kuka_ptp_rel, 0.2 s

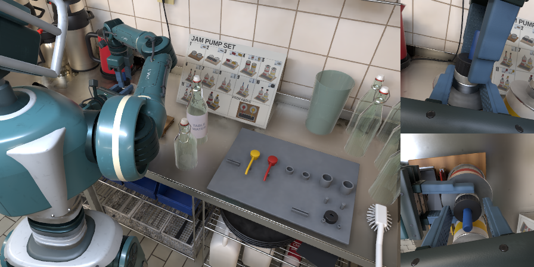R joints 97 3 -104 50 -76 84 -30, 582 -29 175, 0 0 -100, 97 -24 0, 47. L joints 29 15 -53 94 -39 -28 -111, 582 -28 148, 90 -44 -1, -44 -90 0, 37. Torso joints 504. Base. Camera -400 -401 819, 73 6 -68, 7 -100 0

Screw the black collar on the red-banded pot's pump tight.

R: PTP_REL {A1 -0.18, A2 0.04, A3 0.42, A4 0.01, A5 -0.42, A6 0.18, A7 -7.22}
R: GRIP(8.4)
L: GRIP(0.3)
